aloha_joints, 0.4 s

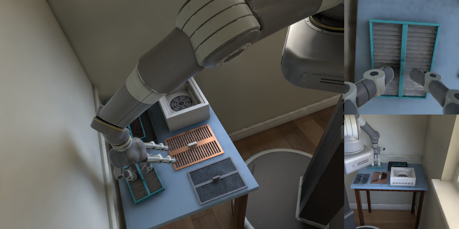R joints -62 78 -38 79 46 52 119, 546 373 60, 0 0 -100, -65 -76 1, 22, tips 0 -24 176, 30 125 156, 0 22 178, -30 125 156. Torso joints 949. Base. Camera 151 670 806, 38 -57 -73, -90 -39 -17
[-1.090, 1.363, -0.667, 1.383, 0.807, 0.904, 2.082, 0.15, 0.000, -0.024, 0.176, 0.030, 0.125, 0.156, 0.000, 0.022, 0.178, -0.030, 0.125, 0.156, 0.949, 0.000, 0.000, 0.000]

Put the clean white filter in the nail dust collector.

[-1.083, 1.393, -0.651, 1.369, 0.841, 0.867, 2.088, 0.15, 0.000, -0.025, 0.176, 0.030, 0.125, 0.156, 0.000, 0.022, 0.178, -0.030, 0.125, 0.156, 0.949, 0.000, 0.000, 0.000]
